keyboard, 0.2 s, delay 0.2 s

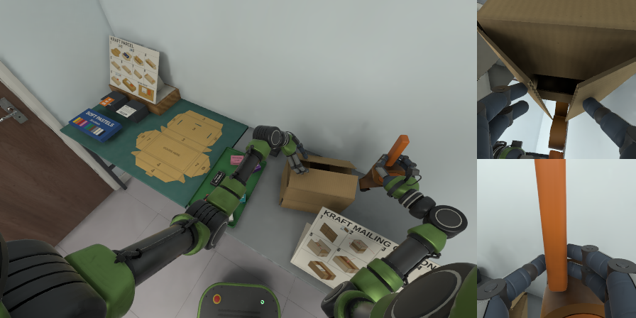R 525 576 420, 22 8 97, 96 -19 -20, 16, tips 0 -16 145, 12 17 146, -12 16 145. L 264 684 479, 66 70 -28, 30 10 95, 63, tips 0 40 145, 12 -41 147, -12 -40 147. Base. Camera 933, 0 81 59, 100 0 0

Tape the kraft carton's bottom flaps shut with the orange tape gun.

R> a1 f1 q1 x15 L> f6 x12 index 0 3 0 middle 0 2 0
